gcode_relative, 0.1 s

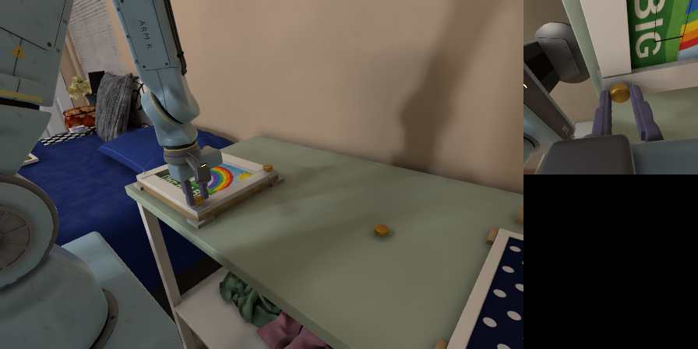R 349 110 57, 0 0 -100, 100 3 0, 23. Base. Camera 106 -381 341, 60 67 -42, 71 -70 -10

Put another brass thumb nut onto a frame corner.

G91 G1 X0.8 Y1.8 Z0.0 A0.1 B0.0 C-12.3 S18.9
